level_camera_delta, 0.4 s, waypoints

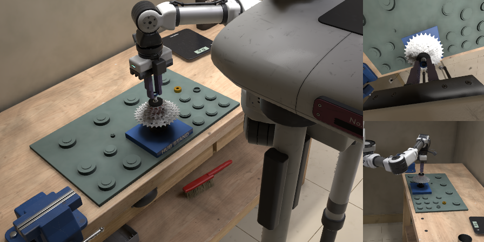R -113 668 989, -1 100 -1, 76 1 65, 18. Base. Camera 840, -3 62 79, 100 6 0

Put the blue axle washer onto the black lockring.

R500503500500500500482 B500500500
